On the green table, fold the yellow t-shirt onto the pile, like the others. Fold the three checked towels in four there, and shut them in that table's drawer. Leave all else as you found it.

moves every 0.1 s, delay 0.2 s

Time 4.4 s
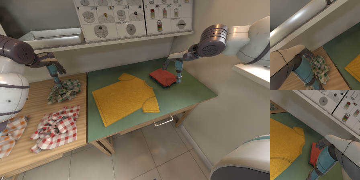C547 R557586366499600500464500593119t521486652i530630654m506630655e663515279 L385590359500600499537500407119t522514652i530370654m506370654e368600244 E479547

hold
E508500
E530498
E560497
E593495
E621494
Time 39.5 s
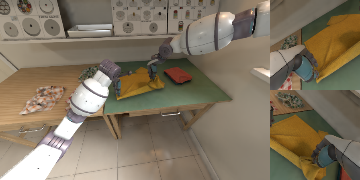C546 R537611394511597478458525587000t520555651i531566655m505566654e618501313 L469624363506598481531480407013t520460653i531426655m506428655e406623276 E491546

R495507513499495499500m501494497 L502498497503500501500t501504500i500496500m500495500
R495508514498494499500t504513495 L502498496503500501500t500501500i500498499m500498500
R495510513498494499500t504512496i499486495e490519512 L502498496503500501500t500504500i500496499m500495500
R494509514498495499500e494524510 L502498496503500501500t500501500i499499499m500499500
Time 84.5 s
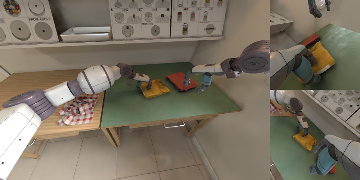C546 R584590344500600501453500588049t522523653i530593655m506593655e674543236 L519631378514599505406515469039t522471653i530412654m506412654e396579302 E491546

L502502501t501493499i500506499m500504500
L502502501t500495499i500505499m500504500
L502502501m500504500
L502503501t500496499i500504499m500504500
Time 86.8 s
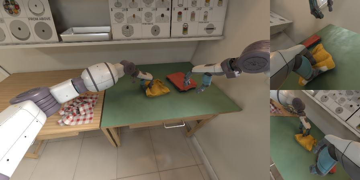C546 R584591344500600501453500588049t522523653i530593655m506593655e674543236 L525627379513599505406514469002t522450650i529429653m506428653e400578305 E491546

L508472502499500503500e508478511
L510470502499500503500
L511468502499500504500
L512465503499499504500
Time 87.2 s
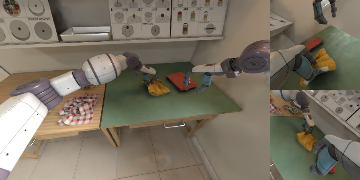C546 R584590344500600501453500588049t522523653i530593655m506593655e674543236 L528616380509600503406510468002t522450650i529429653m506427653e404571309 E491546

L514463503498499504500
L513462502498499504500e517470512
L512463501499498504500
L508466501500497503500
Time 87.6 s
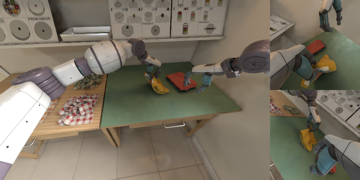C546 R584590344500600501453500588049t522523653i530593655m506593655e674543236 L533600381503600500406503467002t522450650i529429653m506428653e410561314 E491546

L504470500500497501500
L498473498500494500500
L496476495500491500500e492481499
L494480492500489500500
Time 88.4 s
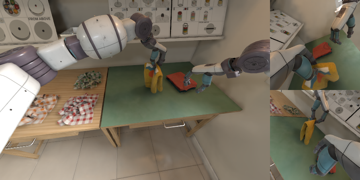C546 R584590344500600501453500588049t522523653i530593655m506593655e674543236 L533577377500600500415500447001t522450650i529429653m506428653e410543316 E491546

L491490491500488500500
L494494495
L498498498500498501500
hold
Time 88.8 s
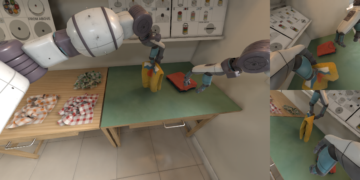C546 R584590344500600501453500588049t522523653i530593655m506593655e674543236 L530573374501600500426500433001t522450650i529429653m506428653e405538314 E491546

L501500501499500500500
hold
L500500500500500500500
hold
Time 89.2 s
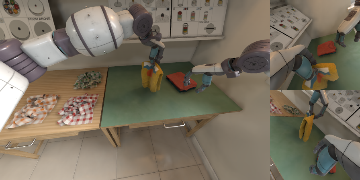C546 R584590344500600501453500588049t522523653i530593655m506593655e673543236 L529572374500600499427500431001t522450650i529429653m506428653e405538314 E491546

hold
hold
hold
hold
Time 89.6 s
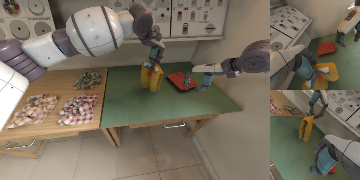C546 R584590344500600501453500588049t522523653i530593655m506593655e674543236 L529572374500600500427500431001t522450650i529429653m506428653e405538314 E491546

hold
hold
hold
hold
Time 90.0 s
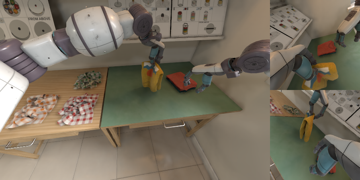C546 R584590344500600501453500588049t522523653i530593655m506593655e674543236 L529572374500600500427500431001t522450650i529429653m506428653e405538314 E491546

hold
hold
hold
hold
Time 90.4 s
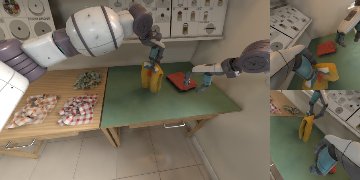C546 R584590344500600501453500588049t522523653i530593655m506593655e673543236 L529573374500600500427500431001t522450650i529429653m506428653e405538314 E491546

hold
hold
hold
hold
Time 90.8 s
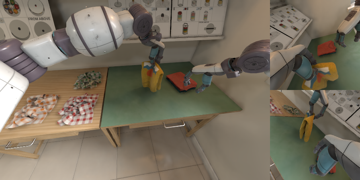C546 R584590344500600501453500588049t522523653i530593655m506593655e673543236 L529573374500600500427500431001t522450650i529429653m506428653e405538314 E491546

hold
hold
hold
hold
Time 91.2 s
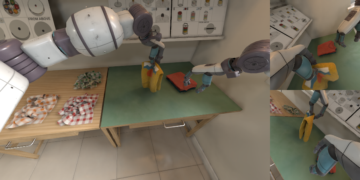C546 R584590344500600501453500588049t522523653i530593655m506593655e673543236 L529573374500600500427500431001t522450650i529429653m506428653e405538314 E491546

hold
hold
hold
hold
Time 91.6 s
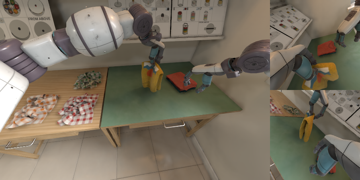C546 R584590344500600501453500588049t522523653i530593655m506593655e673543236 L529573374500600500427500431001t522450650i529429653m506428653e405538314 E491546

hold
hold
B501500495
B505501483
B510503468
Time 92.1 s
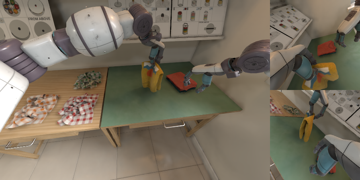C546 R584590344500600501453500588049t522523653i530593655m506593655e673543236 L529572374500600500427500431001t522450650i529429653m506428653e405538314 E491546

B514503454
B518504443
B520504435
B522504429
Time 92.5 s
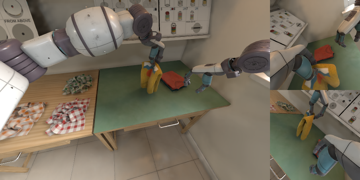C546 R584590344500600501453500588049t522523653i530593655m506593655e673543239 L529572374500600500427500431001t522450650i529429653m506428653e403538311 E491546

B522504427
B522504429
B520504435
B517504444
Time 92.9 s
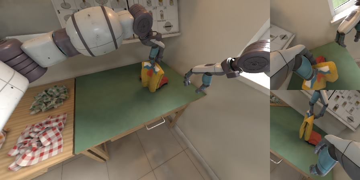C546 R584590344500600501453499588049t522523653i530593655m506593655e673543239 L529573374500600499427500431001t522450650i529429653m506428653e402538310 E491546

B514503455
B510502467
B505501482
hold
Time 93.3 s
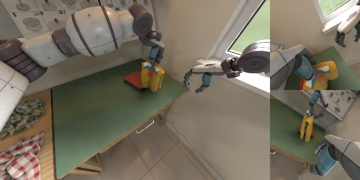C546 R584590344500600501453499588049t522523653i530593655m506593655e673543237 L529573374500600499427499431001t523450650i529429653m506428653e404537312 E491546

hold
hold
Lm500502500
hold
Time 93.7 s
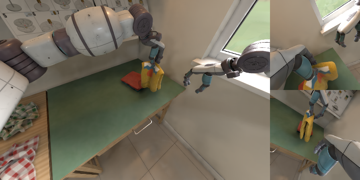C546 R584590344500600501453499588049t522523653i530593655m506593655e674543236 L529572374500600500427500431001t523450650i529429653m506428653e405538315 E491546

hold
Lt500491497i500507498m500502499
hold
hold
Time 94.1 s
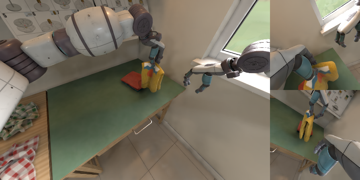C546 R584590344500600501453500588049t522523653i530593655m506593655e673543236 L529573374500600500427500431001t523450650i529429653m506428653e405538314 E491546

Lm500502499
hold
hold
hold
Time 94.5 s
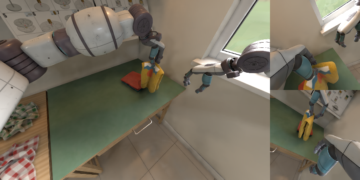C546 R584590344500600501453500588049t522523653i530593655m506593655e673543236 L529573374500600500427500431001t523450651i529429653m506429653e405538314 E491546

hold
hold
hold
hold
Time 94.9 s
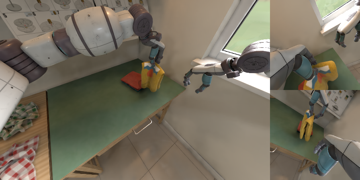C546 R584590344500600501453500588049t522523653i530593655m506593655e674543236 L529573374500600500427500431001t523450651i529429653m506429653e405538314 E491546

hold
hold
hold
hold
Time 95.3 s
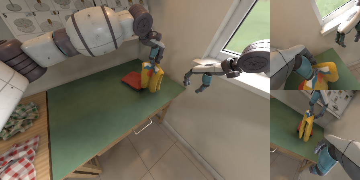C546 R584590344500600501453500588049t522523653i530593655m506593655e673543236 L529573374500600500427500431001t523450651i529429653m506429653e405538314 E491546

hold
hold
hold
hold
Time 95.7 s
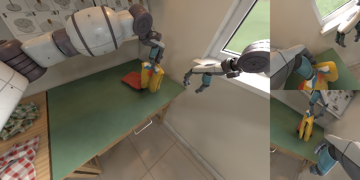C546 R584590344500600501453500588049t522523653i530593655m506593655e674543236 L529573374500600500427500431001t523450651i529429653m506429653e405538314 E491546

hold
L501498501500496500500
L501496501500492500500
L502496502500491500500
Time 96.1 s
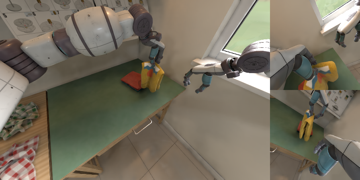C546 R584590344500600501453500588049t522523653i530593655m506593655e674543236 L529572374500600499428500431001t523450651i529429653m506429653e405538314 E491546

L502496502500490500500
L501495502501490500500
L501495502501490500500
L501496503500489501500
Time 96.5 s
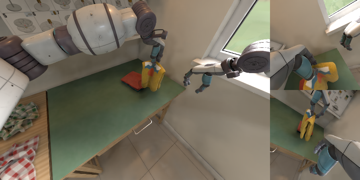C546 R584590344500600501453500588049t522523653i530593655m506593655e673543236 L530571374501600499439500421001t522450651i529429653m506429653e406536315 E491546

L502496503500488501500
L502495503500487500500e507489502
L501495503500487500500m500503499
L501495503500486500500
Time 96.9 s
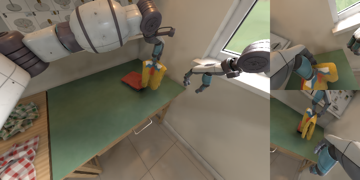C546 R584590344500600501453500588049t522523653i530593655m506593655e674543236 L531569376500600500453500412001t522450651i529429653m506428653e409533316 E491546

L501496503501485501500
L501497503501485501500
L501498504500485501500
L500499504500484500500
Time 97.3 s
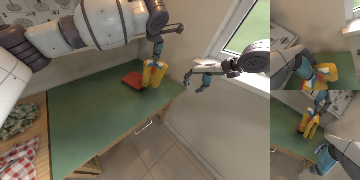C546 R584590344500600501453500588049t522523653i530593655m506593655e674543236 L531567377500600500473500404000t522450651i529429653m506429653e413529317 E491546

L500500503500483500500e514490503
L499500504500483501500
L500499504500483501500
L500500504500483501500
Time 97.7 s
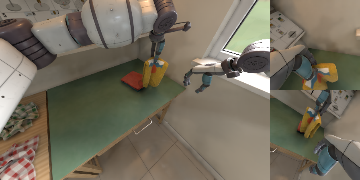C546 R584590344500600501453500588049t522523653i530593655m506593655e674543236 L531567379501600500498500400000t522450650i529429653m506429653e419526318 E491546

L499500505500484501500
L499500505500484500500
L499500505500484500500
L499500505500485501500
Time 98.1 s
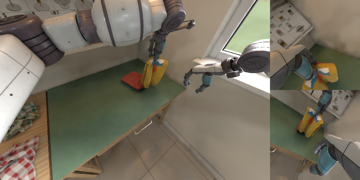C546 R584590344500600501453500588049t522523653i530593655m506593655e673543236 L530566381500600500523500403000t521450650i529430653m506429653e425524320 E491546

L498500505500485501500e517492502
L498500504500486501500e513485500
L498500504500487501500e514481499
L498500504500487500500e513478498
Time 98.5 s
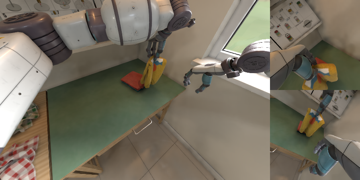C546 R584590344500600501453500588049t522523653i530593655m506593655e673543236 L530567383501600500545500411000t521450650i529430653m506429653e432523321 E491546

L498499505500488500500e512477497
L497499504500489501500e511486498
L498499504500489501500e513486498
L498500504500489500500e514484498
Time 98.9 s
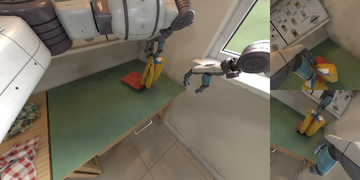C546 R584590344500600500453500588049t522523653i530593655m506593655e673543236 L528567385500600500561500421000t521450650i529430653m506429653e437515320 E491546

L498499504500490500500e511488498
L498500503500491500500e511489498
L498500503500491500500e511487497
L498499502
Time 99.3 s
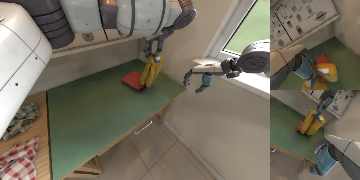C546 R584590344500600501453500588049t522523653i530593655m506593655e673543236 L528567386500600500572500431000t521450650i529430653m506429653e443509319 E491546

hold
hold
hold
hold
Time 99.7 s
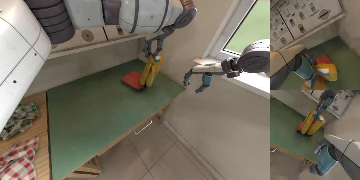C546 R584590344500600501453500588049t522523653i530593655m506593655e673543236 L527567387500600500577500436000t521450650i529430653m506429653e445506318 E491546

hold
hold
hold
hold
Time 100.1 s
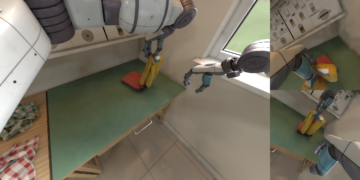C546 R584590344500600501453500588049t522523653i530593655m506593655e673543236 L527567387500600500577500436000t521450650i529430653m506429653e445506318 E491546

hold
hold
hold
hold
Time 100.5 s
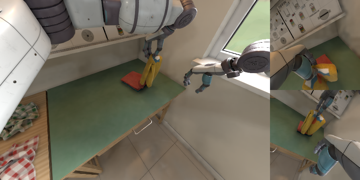C546 R584590344500600501453500588049t522523653i530593655m506593655e674543236 L527567387500600500577500436000t521450650i529430653m506429653e445506319 E491546

hold
hold
hold
hold
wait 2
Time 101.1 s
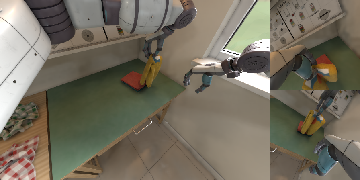C546 R584590344500600501453500588049t522523653i530593655m506593655e674543236 L527567387500600500577500436000t521450650i529430653m506429653e445506318 E491546

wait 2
L498504502
L496509504500499500500
L494512505
L493512506e497503501
L492512507
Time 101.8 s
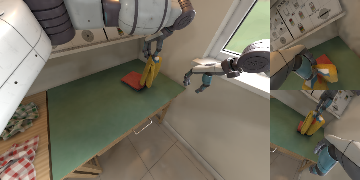C546 R584590344500600501453500588049t522523653i530593655m506593655e673543236 L526568388500600500577500436000t521450650i529430653m506429653e445507319 E491546

L491511507
L489512508500500499500
L487510510499500498500
L486510512498500498500
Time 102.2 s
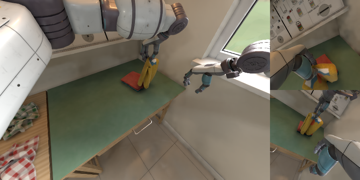C546 R584591344500600501453500588049t522523653i530593655m506593655e673543236 L523574391500600500577500436000t521450650i529430653m506429653e443510319 E491546

L485511513498500497500
L484513513498500497500
L484513513498500497500t502491497
L485513512498500497500e491508501
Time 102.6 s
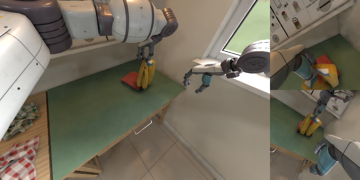C546 R584590344500600501453500588049t522523653i530593655m506593655e673543236 L517579395503600497577496436000t521450650i529430653m506429653e438514320 E491546

L486513512e492506500
L487512511499500498500
L488513510499500498500
L488511510499500498500
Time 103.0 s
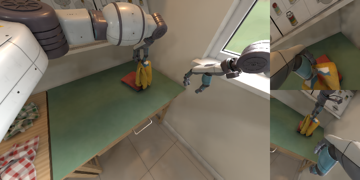C546 R584591344500600501453500588049t522523653i530593655m506593655e674543236 L511585401507600494577491437000t521450650i529430653m506429653e434518320 E491546

L489511509499500498500
L490510508499500498500
L491509507
L492509506499500499500
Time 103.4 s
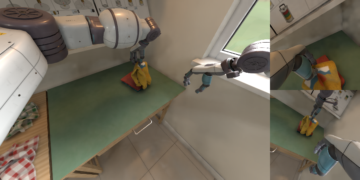C546 R584590344500600501453500588049t522523653i530593655m506593655e674543236 L506589405510599492577488437000t521450650i529430653m506429653e431522320 E491546

L493508506
L496505504
hold
hold
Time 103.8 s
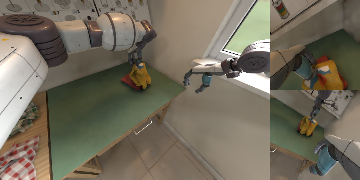C546 R584590344500600501453500588049t522523653i530593655m506593655e674543236 L502594408512599490576485437000t521450650i529430653m506429653e430525321 E491546

hold
hold
hold
hold
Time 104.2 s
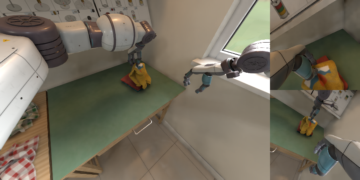C546 R584590344500600501453500588049t522523653i530593655m506593655e674543236 L502594408512599490576485437000t521450650i529430653m506429653e429525321 E491546

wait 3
L497503503500500499500
L493507505499500499500
L491510507499500499500e498502500
L491510507499500499500e498503500
L491510508499500499500
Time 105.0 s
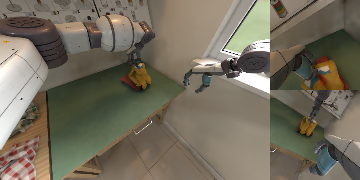C546 R584590344500600501453500588049t522523653i530593655m506593655e673543236 L501595409512599490576484437000t521450650i529430653m506429653e429526321 E491546

L490512508499500499500
L489515508499500498500
L489515509
L489516510499500498500
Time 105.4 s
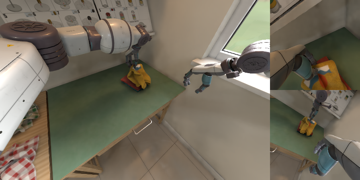C546 R584591344500600501453500588049t522523653i530593655m506593655e673543236 L497600413514598488576482437000t521450650i529430653m506429653e428529321 E491546

L490517509
L490517508499500499500
L491517507499500498500
L491516507e500507501
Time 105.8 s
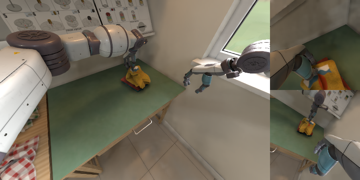C546 R584590344500600501453500588049t522523653i530593655m506593655e674543236 L492607416516598486575479437000t521450650i529430653m506429653e427534321 E491546

L492515507500500499500
L494514506500500499500
L494513505499500499500
L494512504
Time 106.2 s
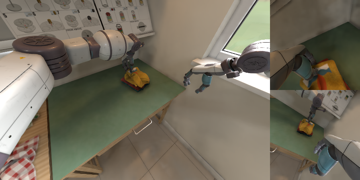C546 R584590344500600501453500588049t522523653i530593655m506593655e674543236 L489614419518597485574476438000t521450650i529430653m506429653e427538321 E491546

L495511504500499499500
L497507502500499499500
hold
hold
